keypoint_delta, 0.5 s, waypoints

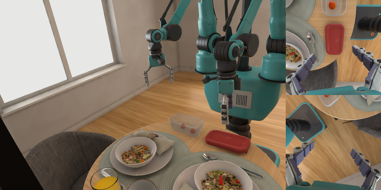R 37 402 1012, 1 100 -1, -100 1 -4, 116. L 276 439 680, 5 100 -3, 47 1 88, 116. Camera 1328, -6 41 91, 99 14 0

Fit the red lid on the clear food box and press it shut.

R496500508499501504499500500 L502561509525499479474500514
